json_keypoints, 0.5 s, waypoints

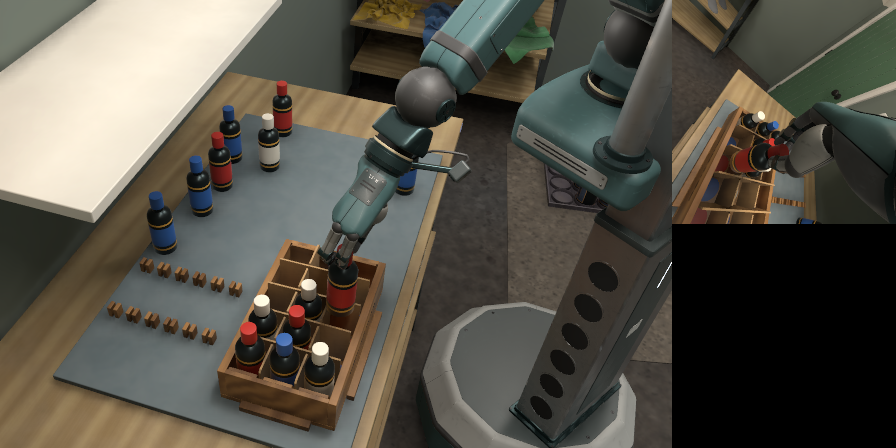R 61 632 1037, 20 5 -98, -26 97 0, 16, tips 15 31 125, 21 62 126, 4 62 125. Base. Camera -409 1058 1690, 55 -47 -69, -62 -78 4
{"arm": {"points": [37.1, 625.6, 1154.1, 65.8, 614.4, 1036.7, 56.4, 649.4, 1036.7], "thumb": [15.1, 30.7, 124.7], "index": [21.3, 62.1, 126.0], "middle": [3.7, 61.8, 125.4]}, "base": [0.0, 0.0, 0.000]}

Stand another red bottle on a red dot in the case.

{"arm": {"points": [39.5, 628.0, 1113.6, 63.0, 622.2, 995.5, 58.2, 643.4, 995.5], "thumb": [15.5, 38.7, 122.6], "index": [20.9, 57.3, 124.1], "middle": [3.8, 59.1, 124.4]}}
